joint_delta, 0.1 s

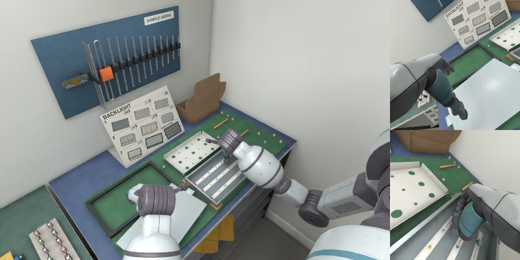R joints 25 9 -11 107 -26 -109 69, 622 -284 868, 0 0 -100, 35 -94 0, 7, tips 24 39 133, 27 77 136, 9 54 88. L joints 32 43 -22 127 30 -90 39, 592 241 1012, 0 -1 -100, -100 0 0, 119, tips 21 14 152, 30 -130 154, 6 -130 154. Torso joints 550. Base. Camera 162 448 1783, 52 -54 -65, -71 -70 1

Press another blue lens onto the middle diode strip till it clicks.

R507503503516502484484503t500498501i499503500m499500505 L499500499500500500500500t500500500i500500500m500500500 B500500500
